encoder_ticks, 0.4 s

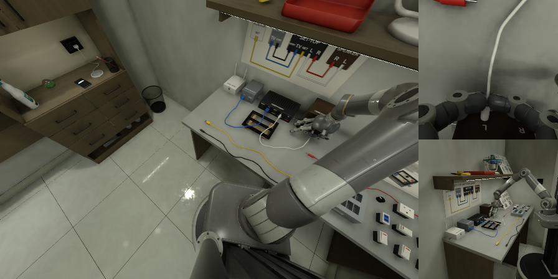R joints 50 40 19 95 -28 48 -103, 563 -353 35, 11 -4 -99, 41 91 1, 0, tips 0 -14 159, 30 100 174, 0 9 160, -30 100 173. Torso joints 667. Base. Camera 7 168 741, 51 9 -86, 18 -98 0
2619,2501,2265,3133,1733,2589,879,0,0,-14,159,30,100,174,0,9,160,-30,100,173,667,0,0,2048

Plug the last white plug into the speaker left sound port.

2620,2498,2266,3136,1733,2586,878,16,0,-20,159,30,123,159,0,18,160,-30,123,159,667,0,0,2048
